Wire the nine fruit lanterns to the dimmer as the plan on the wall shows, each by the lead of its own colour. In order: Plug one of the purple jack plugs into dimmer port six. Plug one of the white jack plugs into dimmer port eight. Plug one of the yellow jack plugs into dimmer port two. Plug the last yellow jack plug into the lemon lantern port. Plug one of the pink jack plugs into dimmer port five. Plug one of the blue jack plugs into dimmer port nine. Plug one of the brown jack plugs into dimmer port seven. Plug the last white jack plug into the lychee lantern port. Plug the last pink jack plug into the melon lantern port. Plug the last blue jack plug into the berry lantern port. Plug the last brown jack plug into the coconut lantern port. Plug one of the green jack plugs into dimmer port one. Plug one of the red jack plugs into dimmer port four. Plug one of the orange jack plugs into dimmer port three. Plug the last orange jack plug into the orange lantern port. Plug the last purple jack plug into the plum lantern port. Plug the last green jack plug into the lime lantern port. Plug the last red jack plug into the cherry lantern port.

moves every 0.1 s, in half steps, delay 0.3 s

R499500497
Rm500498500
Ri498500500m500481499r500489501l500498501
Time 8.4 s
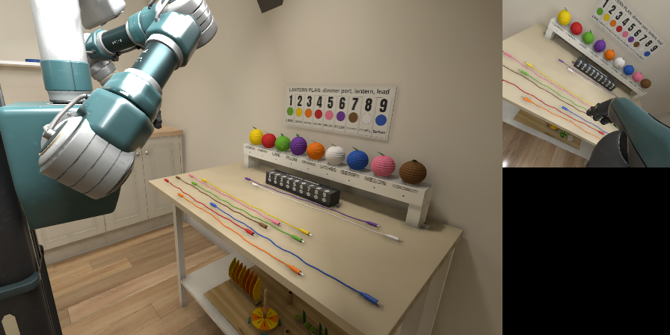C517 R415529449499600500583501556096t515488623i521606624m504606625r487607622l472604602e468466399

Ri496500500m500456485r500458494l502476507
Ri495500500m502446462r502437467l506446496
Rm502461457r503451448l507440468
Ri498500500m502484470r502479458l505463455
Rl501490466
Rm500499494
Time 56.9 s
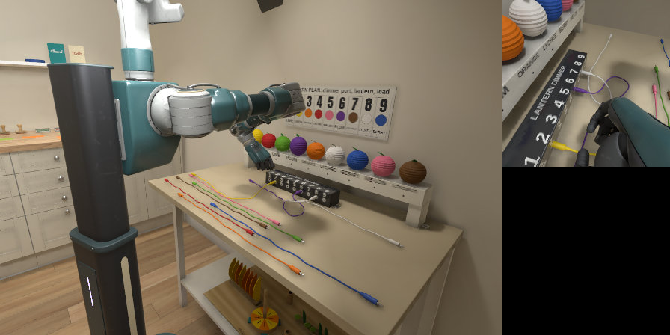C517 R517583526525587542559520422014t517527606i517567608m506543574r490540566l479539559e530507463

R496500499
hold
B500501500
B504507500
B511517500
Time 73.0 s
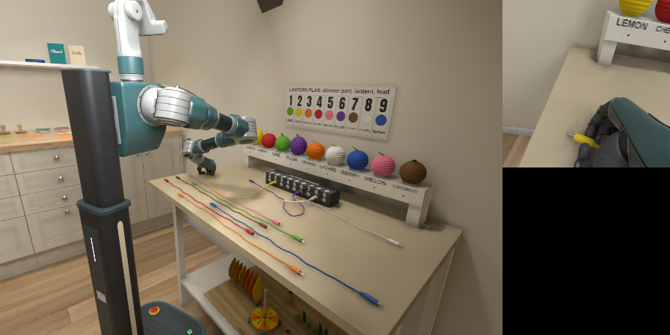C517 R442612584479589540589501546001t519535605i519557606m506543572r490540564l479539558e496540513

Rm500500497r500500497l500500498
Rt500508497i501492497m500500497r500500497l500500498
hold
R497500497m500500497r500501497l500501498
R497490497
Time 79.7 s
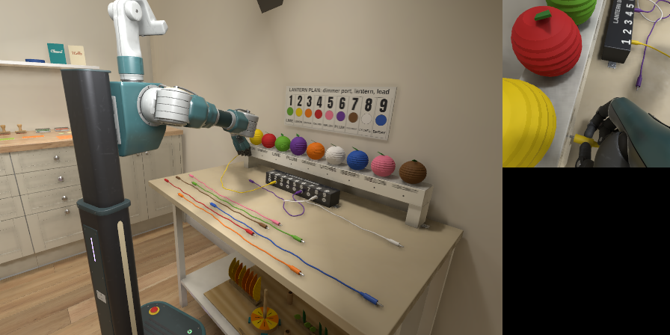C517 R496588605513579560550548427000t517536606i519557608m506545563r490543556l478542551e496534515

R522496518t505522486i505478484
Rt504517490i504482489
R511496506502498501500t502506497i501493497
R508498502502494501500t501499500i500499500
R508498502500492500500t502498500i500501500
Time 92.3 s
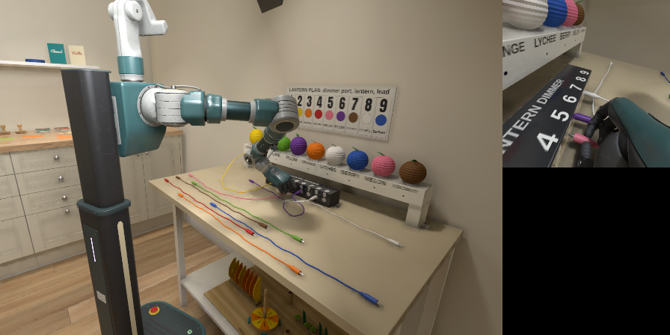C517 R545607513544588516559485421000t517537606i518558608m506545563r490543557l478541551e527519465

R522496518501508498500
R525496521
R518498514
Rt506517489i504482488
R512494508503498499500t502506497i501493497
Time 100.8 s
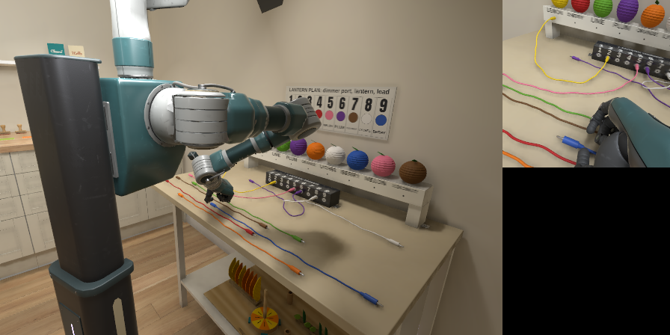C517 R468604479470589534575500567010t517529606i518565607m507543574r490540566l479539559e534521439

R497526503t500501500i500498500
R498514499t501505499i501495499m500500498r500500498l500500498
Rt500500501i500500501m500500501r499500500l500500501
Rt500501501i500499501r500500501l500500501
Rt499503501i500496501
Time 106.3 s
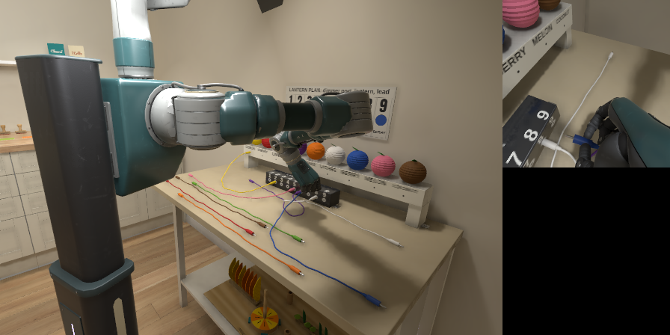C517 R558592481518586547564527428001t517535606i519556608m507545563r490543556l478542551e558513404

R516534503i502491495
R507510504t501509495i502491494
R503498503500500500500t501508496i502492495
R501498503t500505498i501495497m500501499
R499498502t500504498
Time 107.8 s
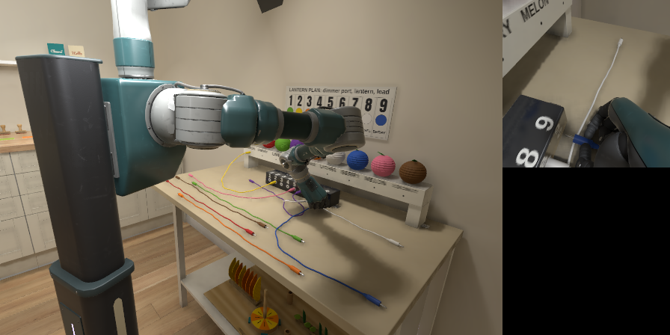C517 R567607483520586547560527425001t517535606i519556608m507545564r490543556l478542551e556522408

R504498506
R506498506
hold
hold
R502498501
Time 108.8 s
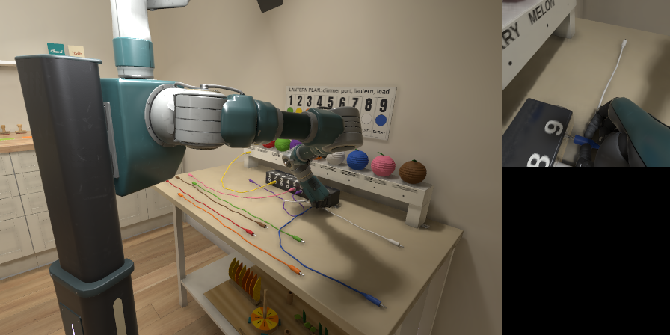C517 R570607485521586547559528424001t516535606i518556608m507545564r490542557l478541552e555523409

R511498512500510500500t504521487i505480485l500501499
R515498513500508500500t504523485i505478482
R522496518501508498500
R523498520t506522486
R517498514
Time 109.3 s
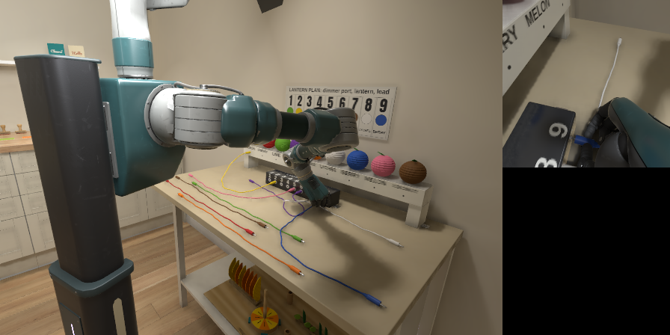C517 R571607486523586545553528420000t515536605i518556609m507545563r490543556l478542551e554523412

Rt506517491i504482488
R512498508500498500500t502506498i501493497
R509498505500494500500t500499500i501500500
R508500502501492498500t501498500i500501500
R500500500500492500500t502498500i500502500
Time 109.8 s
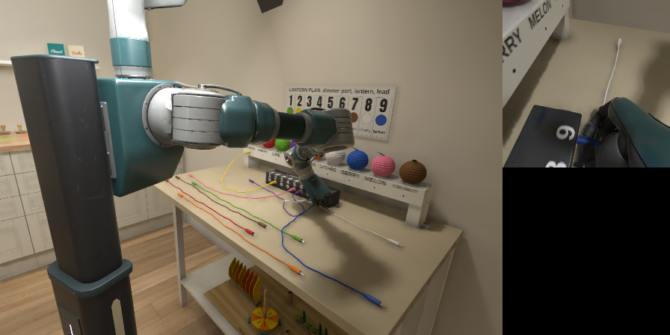C517 R572607487525586545551527419000t512537605i518557609m507545563r490543556l478542551e553524414

R494498494500492500500t501497501i499503500
R492498491500494500500t501494502i499507500m500500502r500499501l500499501
R492498493500496500500t503492501i499507499m500499506r500500503l500500503
Rt504494500m500498507r500498506l500499504
Rt504500500i500501500m500499507r500499503l501498506
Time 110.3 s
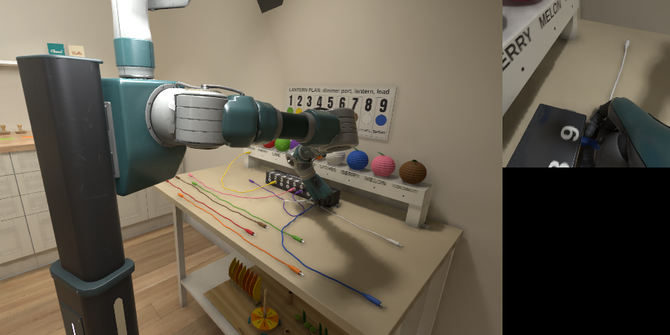C517 R573607488522586546557527422005t513533605i518560609m507545563r490543556l478542551e554523412

Rm500500505r500497504
R499496497r500498503l501500502
R497484495m499500502r500499503l501500502e502490501
R495468490r500500502e506478494
R490450484m500500501
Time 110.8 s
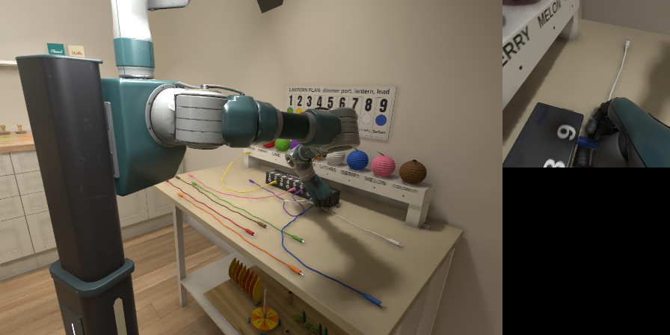C517 R573607487521586547558528423011t517528606i518565608m507543573r490540562l478539558e554523411

R488436479r500501501
R478430472r500501501
R464432467t500497500i500502499
R452440461
R441448455
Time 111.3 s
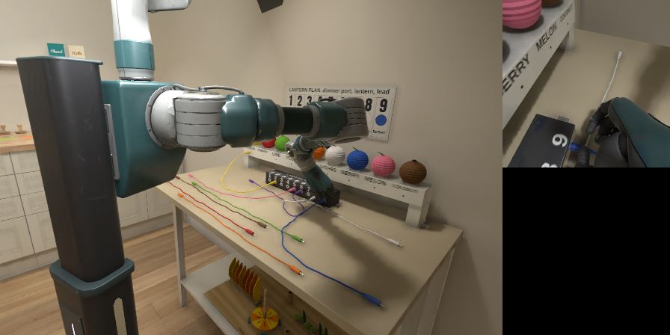C517 R571595484521586547558528423010t517529606i518565608m506543574r490540565l479539559e557517407

R432460450
R428470449
R435484454
R447494464
R467498479
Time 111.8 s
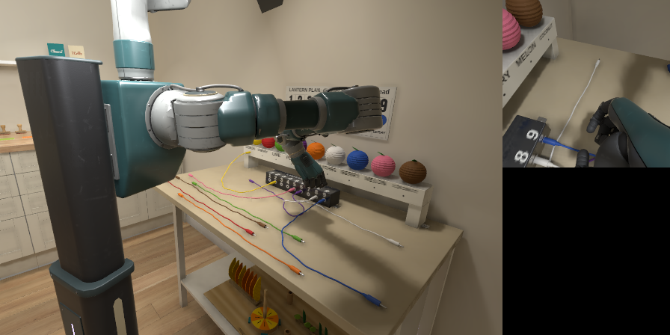C517 R555581471522586547558527423014t517526606i518567607m506543574r490540566l479539559e560510397

hold
R496500499
hold
hold
hold
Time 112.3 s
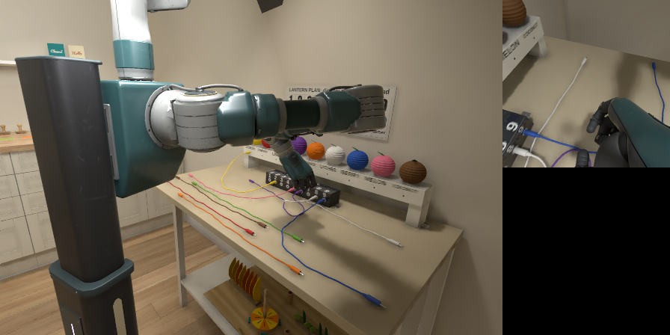C517 R548580466521586547557527423014t517526606i518567607m506543574r490540566l479539559e560510395

B502502500
B509508500
B520518500
B530528500
B538535500
B544539499
B547542499
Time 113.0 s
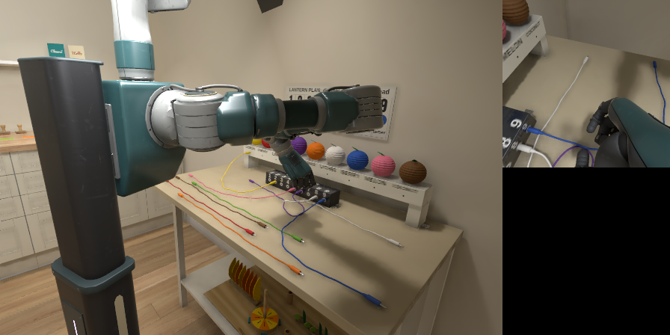C517 R547580469521586547557528423014t517526606i518567607m506543574r490540566l479539559e559510401

B546542499
B543539499
B537534499
B530527500
B521519500
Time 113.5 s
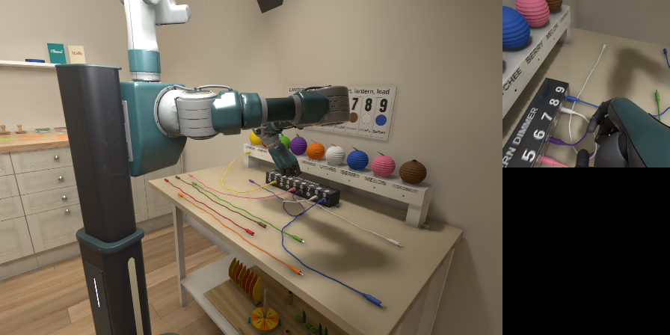C517 R541580501521586546557527423014t517526606i518567607m506543574r490540566l479539559e552510430

B511510500
hold
hold
hold
hold
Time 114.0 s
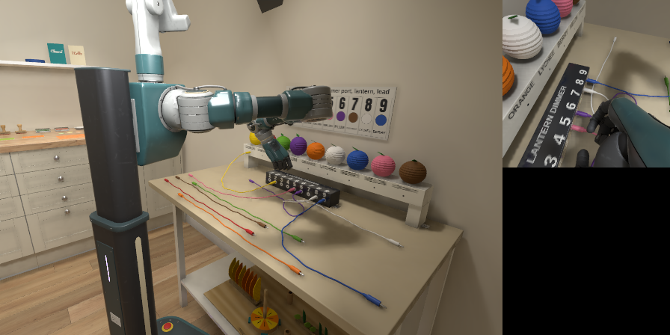C517 R537580520522586546557527423014t517526606i518567607m506543574r490540566l479539559e548510448

hold
hold
hold
hold
R496482494
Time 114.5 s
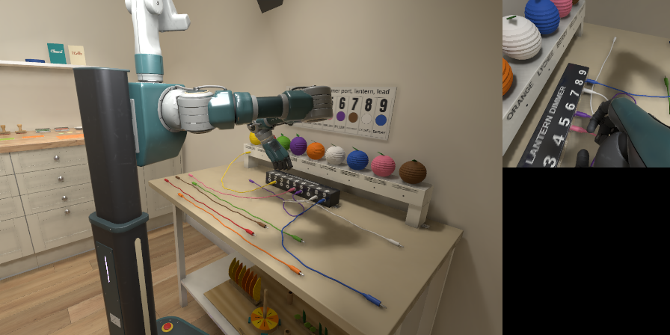C517 R536580519521586546557527423014t517526606i518567607m506543574r490540566l479539559e548510449

R490462491
R477444486500494500500
R461440489498488499500
R437462505497480497500
R415494521496470494500
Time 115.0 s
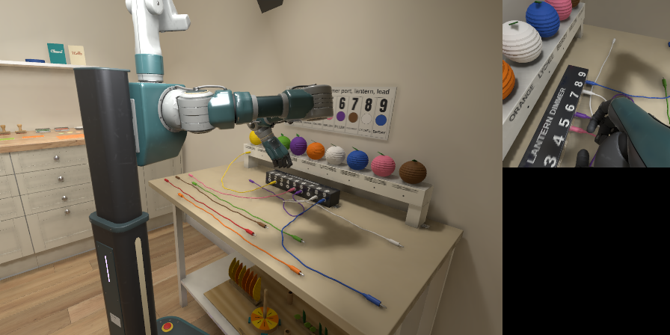C517 R536576518521586547557528423014t517526606i518567607m506543574r490540566l479539559e548508448

R403514532496464494500
R401520533496462494500e474498574
R402520531497462495500
R402520531497462495500
R402520531497462495500
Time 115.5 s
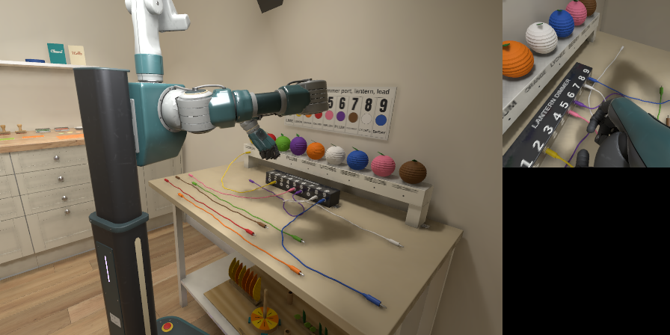C517 R519570521514587548573524436014t517526606i518567607m506543574r490540566l479539559e545505456

R399520532497460495500
R399520532497460495500
R401520533498462493500
R402520531500462494500
R402520531500462494500
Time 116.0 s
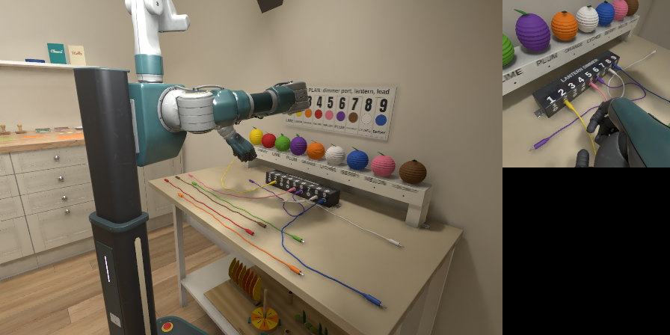C517 R492576530501588548592518466014t517526606i518567607m506543574r490540566l479539559e535507477

R402520531500462494500e433504558
R401520533500462494500
R401520533502462494500
R401520533502462494500
R403520534502462494500
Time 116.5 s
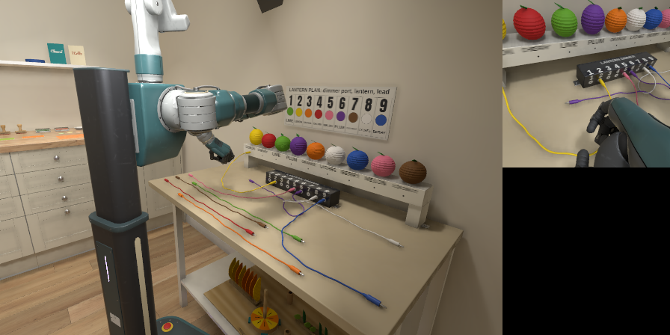C517 R466581538489589545599512500014t517526606i518567607m506543574r490540566l479539559e518509496

R403522534502462494500e446540529
R402524531502460494500
R403530532504462495500e461594510
R408538531504464495500e464616501
R417552528503466497500e465612493
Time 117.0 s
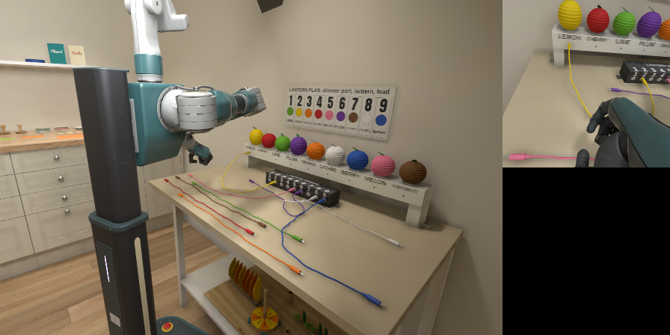C517 R439587547479589541594506534014t517526606i518567607m506543574r490540566l479539559e500514507

R429550523505470497500e466590489
R446544516505478497500e473578485
R470526509503488499500e485546489
hold
hold
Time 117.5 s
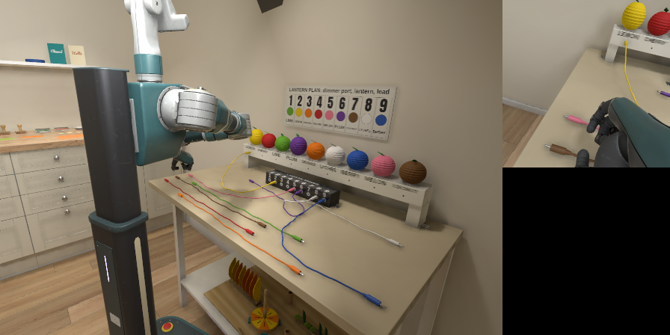C517 R416598555471589534578501562014t517526606i518567607m506543574r490540566l479539559e489538507

hold
hold
hold
R501500498
R501502496
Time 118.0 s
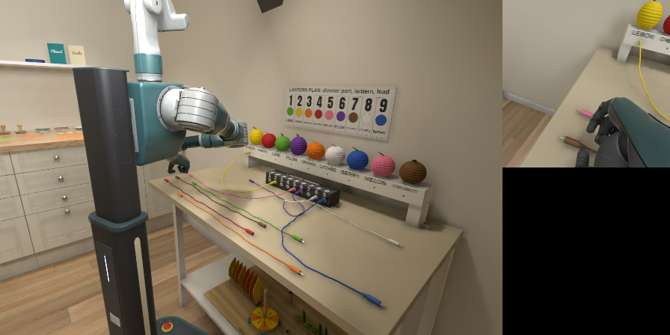C517 R412601557470589534575500566014t517526606i518567607m506543574r490540566l479539559e487543506

hold
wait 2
R496514513t500501500e494522494
R493530527t500503499i500498499m500500499e490542486
R492540525t500502500i500498500m499500500e487552481
R494540517e490548480
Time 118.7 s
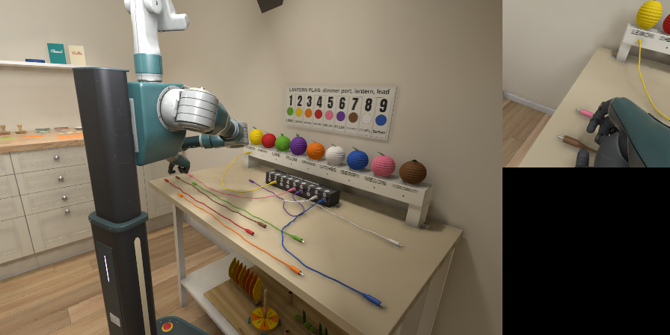C517 R412601556470589534575500566014t517526606i518567607m506543574r490540566l479539559e487544506

R498534508t500505499i500496499m500500498r500500498l500500498e491538482
R499524502t500499500i500500501m501500500r499500500l500499500e496524486
R501512498t500503499i500497499m501500500r500500499
Rt500499501i500500501m500500502r500500501l500500501
R499504497t500500501i500499500m500500501
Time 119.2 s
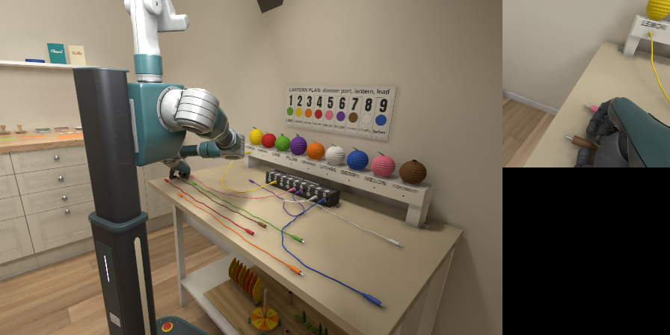C517 R411610562470589534575501566010t518529606i518565607m506543573r490540565l479540559e484555502

Rt500503499i501496499m500500498r500500498l500501498
Rt500507498i501493497m500500497r500500497l501500497
Rt500508497i501492497m500500497r500500497l501500497
Rt500507498i501494498m500500497r500500497l501501498
Ri501495499m500500497r500500497l501500498
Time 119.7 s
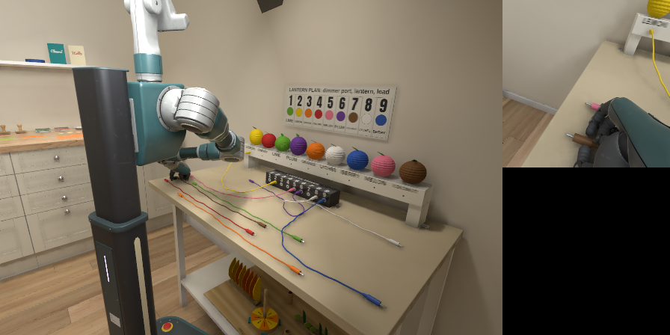C517 R410612562469589534575500566005t518532605i518561606m507543573r490540564l478539558e484556501

Rt500506499i501494499m500500497r500500497l500500498
Rt500506498i501493498m500500497r500500497l500500498
R500500500t500507497m500500497l500500498
R500490500i501492497m500500497r500501498l500501498
R501476498e506500500
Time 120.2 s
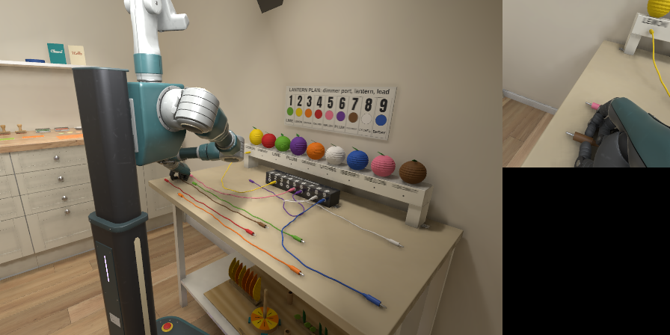C517 R410612562469589534575500566000t518536605i519558606m507543568r490540560l479540554e484556501

R499464497t500507497i501493497m500501498l500501499e507502498
R501458496t500504499i501496498r499501499l500501499e508496501
R509444492500504500500t500503499i501497498m500501499
R524438485500508500500r499502499
R548456469499516502500m500501500
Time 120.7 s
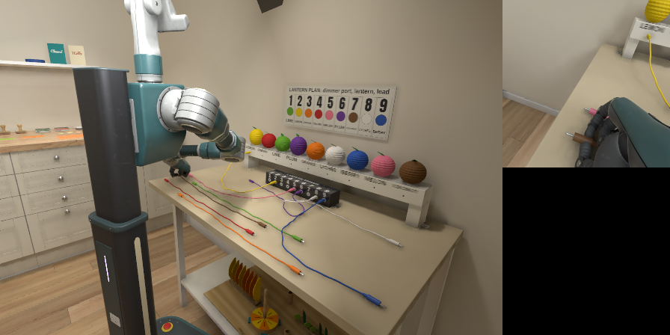C517 R411606562469589534575501566000t518536605i519557607m507544564r490541557l478541552e485556501

R573478457499526502500t500505498i500495498
R588494449499532502500t501506497i501494497e560486484
R593498446499534502500t501507497e564462491
R593500446499534502500t501508496i501493496m500500499e563446495
R593500446497534501500i501492496e561440495
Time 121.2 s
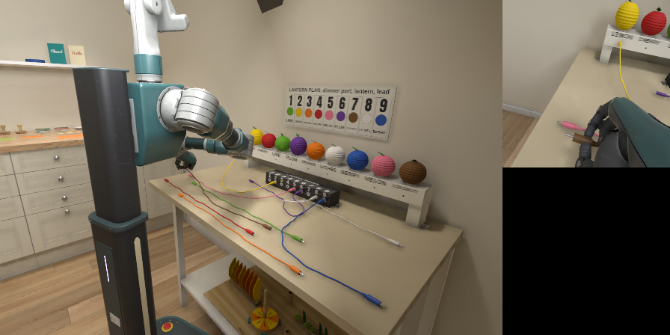C517 R423596555473589538584502555000t518536606i518557607m507545563r490543556l478542551e493553500

R593500446497534501500t501508496e557436493
R595502447498534499500t501509496i502491496e554434490
R593502446497534501500i502491495e551430487
R593500446499534502500e550428483
R593500446499534502500e547426479
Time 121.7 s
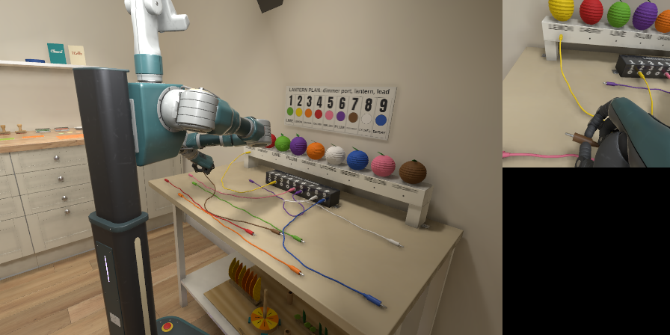C517 R449596541484589544596504527000t518536606i518557607m507545562r490543556l478542551e509540498

R593500446497534501500e544430474
R593500446497534501500e551454460
R593500446497534501500e558476445
R593502446499534502500t501508496i501492495
R593502446500534500500t500505498i500495497
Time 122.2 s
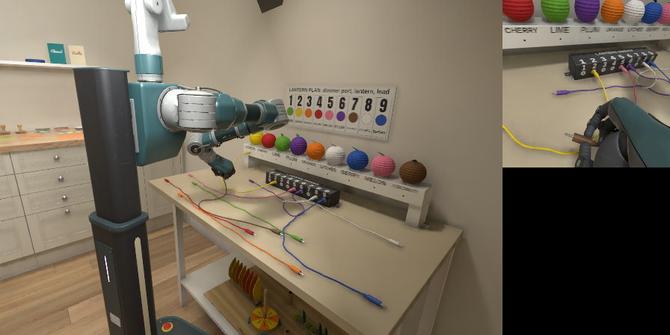C517 R475596527496589546600506497000t518536606i519557608m507545562r490543556l478542551e522522492

R591500448500534500500t500504499i500496498
R591498448499534502500m500500501
R591500448499534502500t501504498
R591500448500532500500
R591500448500532500500
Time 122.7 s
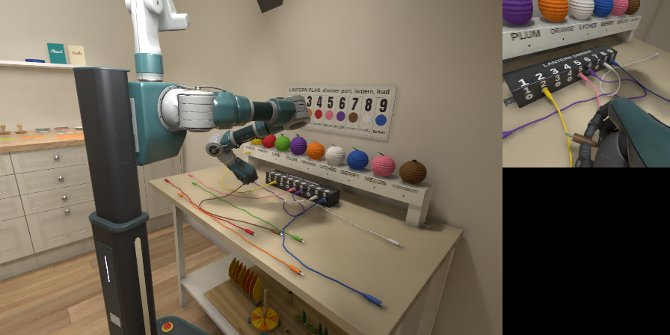C517 R500596513509589545594508466000t518536606i518557608m507545562r490543556l478542551e537518475

R593500448502534501500
R592502450502534501500
R593506455502532501500
R588522468500528500500
R583540483500526500500
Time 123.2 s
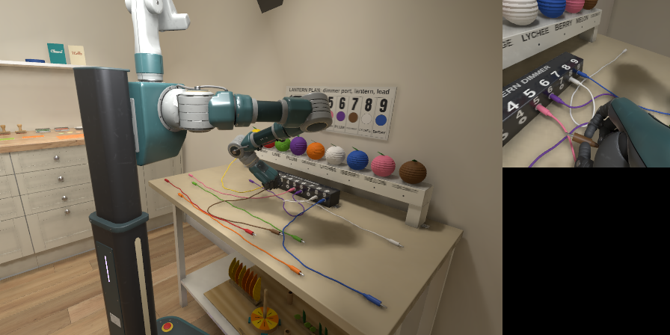C517 R526597499521589541579509440000t518536606i518557608m507545563r490543556l478542551e548516450

R568548499500520500500
R551542506500514500500t500505498i501495497
R527524507t500506497i501494496
R511506506t500508496i501493496
R503498503t500507497i501494497m500500499
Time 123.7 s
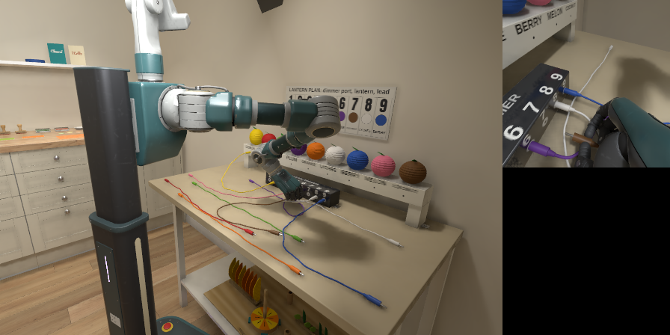C517 R548606493529589536563510423000t518536606i518557608m507545563r490543556l478542551e550518436

R501498503t500504498i501496498
hold
Rm500500501
hold
hold
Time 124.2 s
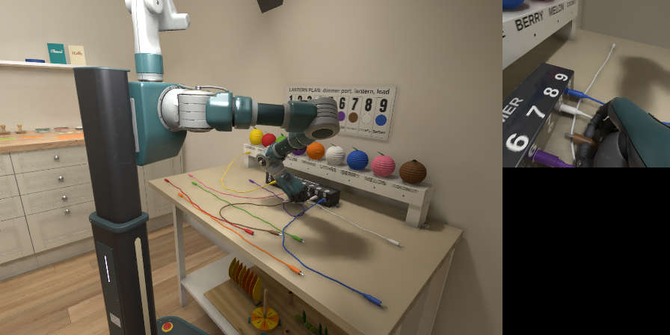C517 R552608495530589535562510422000t518536606i519557608m507545562r490543556l478542551e550519437

hold
hold
R496498501
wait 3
R509496505
R520496509
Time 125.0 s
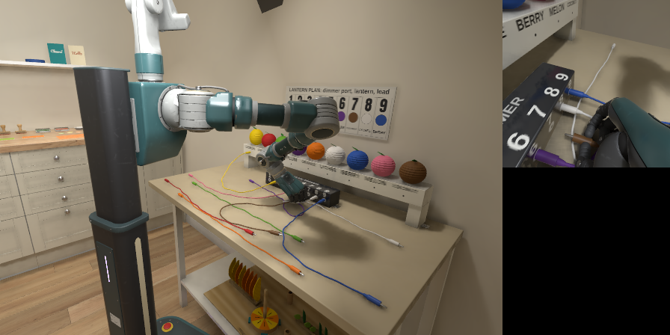C517 R552608495530589535562510422000t518536606i519557608m507545563r490543556l478542551e550519437

R520496509
R510498508
R506498506
R506498508
R506498508
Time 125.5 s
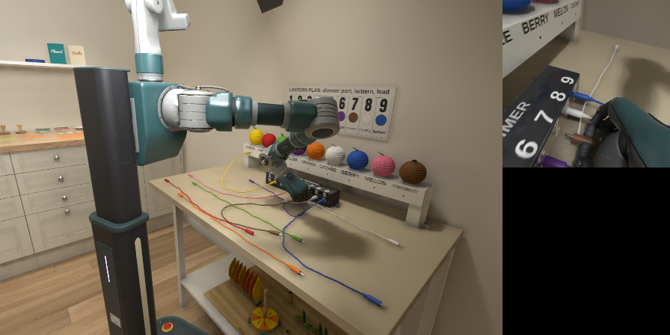C517 R555607496530589535562510422000t518536606i519557608m507545563r490543556l478542551e550518437

R508500507t500505498i501495498
Rt500506497i501494497
Rt501507497m500500499
R500500500t501508496i501493496
Rt501509495i501492495
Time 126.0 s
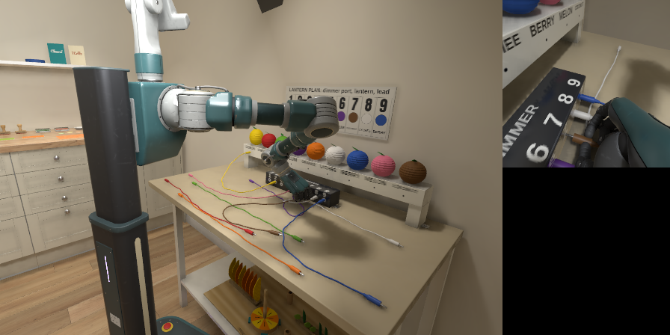C517 R557607498530589535562510422000t518536606i519557608m507545563r490543556l478542551e550518438

Rt501512494i502489494
R500500500t503519488i504483488m500500501
R501500503t504523485i505479485
R501502503502504501500t504524484i505479484
R503502503502508501500
R506502506500510500500m500500499
R508504509500510500500
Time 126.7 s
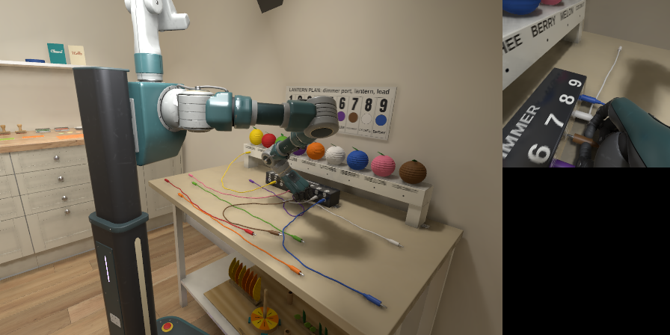C517 R557607499530589535562510422000t517536606i518557608m507545563r490543556l478542551e550518438

R513506513500510500500
R519506519500510500500
R524506523500508500500
R526508523501506498500
R525508521
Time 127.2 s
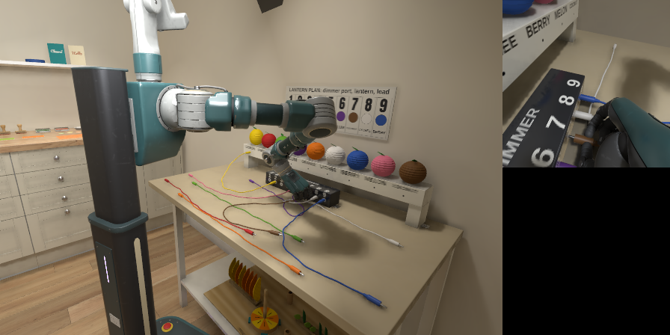C517 R558607499532589533556511418000t515537606i518557608m507545563r490543556l478542551e550519440

R518508516t505518489i504482488
R517500514498498499500t502506497i501493497
R514492509498494499500t501499500i500499500
R510492508501492498500t502498500i500501499
R501496503501492498500t502498500i500502499
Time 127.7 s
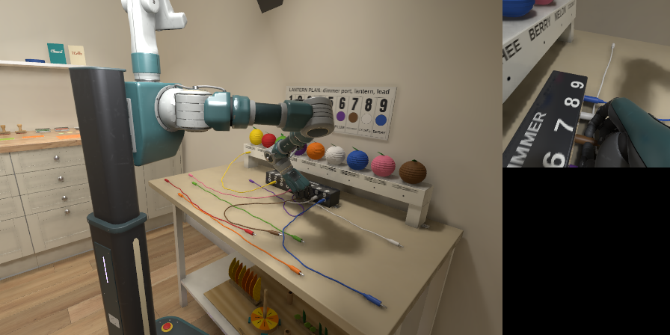C517 R559607501533589532553511416000t514537605i518558609m507545563r490543556l478542551e549519442

R493498496500492500500t500497500i500503499
R492498493500492500500t500496500i500504499
R492498493
Ri499504500
R497500497i499504501
